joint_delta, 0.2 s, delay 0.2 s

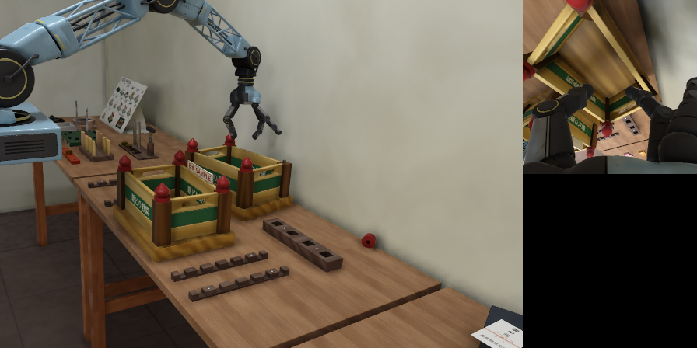R joints -13 58 3 61 -10 64 51, 897 185 250, -2 -12 -99, 85 -52 4, 56, tips 0 -41 176, 30 124 157, 0 38 178, -30 125 157. Torso joints 666. Base. Camera -97 -1284 648, 57 77 -30, 82 -57 7

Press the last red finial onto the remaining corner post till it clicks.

R552473506590411431269499t500500500i500499501m500500500r500500500 B500500500
